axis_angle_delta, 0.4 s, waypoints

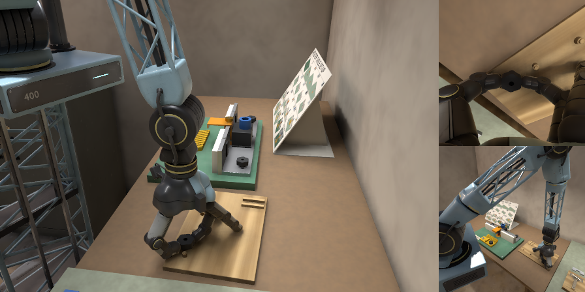R 591 -49 19, 0 0 -100, 33 94 0, 29, tips 0 -28 157, 30 115 165, 0 24 159, -30 115 165. Base. Camera 943 -490 518, -47 77 -44, 86 52 -1

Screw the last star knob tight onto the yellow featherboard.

position: 0.0 0.0 1.4; rotation: 0.17 -0.05 0.98 0.2; gripper: 1.4; thumb: 0.0 0.4 -0.1; index: 0.0 -1.2 0.8; middle: 0.0 -0.8 -0.3; ring: 0.0 -1.1 0.7
